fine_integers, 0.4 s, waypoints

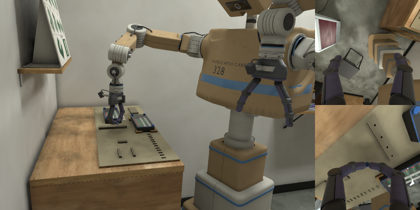R 422 -337 51, -2 -3 -100, -85 -53 3, 6, tips 0 -11 129, 0 11 130. L 279 254 233, 0 0 -100, 0 -100 0, 126, tips 0 75 146, 0 -74 147. Base. Camera 894 617 413, -57 -79 -25, -82 58 4
42237,-33735,5052,27173,-15123,-16,550,0,-1149,12948,0,1061,13041,27942,25386,23262,-31400,-14,46,12610,0,7456,14602,0,-7406,14654,0,0,0

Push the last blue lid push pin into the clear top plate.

42225,-36824,5087,25227,-14259,4552,0,0,-667,12668,0,380,12632,27923,25388,23269,-31408,-12,36,12610,0,7457,14601,0,-7406,14654,-5,18,4
